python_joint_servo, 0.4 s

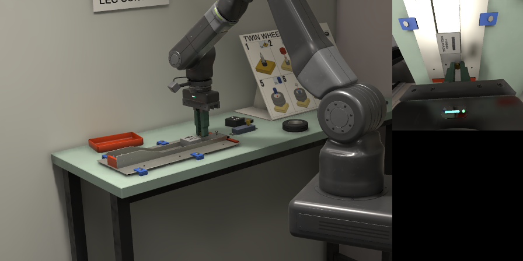R joints 13 42 87 0 51 100, 534 -179 36, 0 0 -100, 92 -40 0, 11. Torso joints 441. Camera -297 1410 535, 45 -85 -27, -89 -46 -5
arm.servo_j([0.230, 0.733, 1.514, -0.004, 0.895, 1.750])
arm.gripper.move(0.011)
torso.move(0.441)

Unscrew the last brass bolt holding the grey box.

arm.servo_j([0.230, 0.730, 1.517, -0.003, 0.893, 0.848])
arm.gripper.move(0.000)
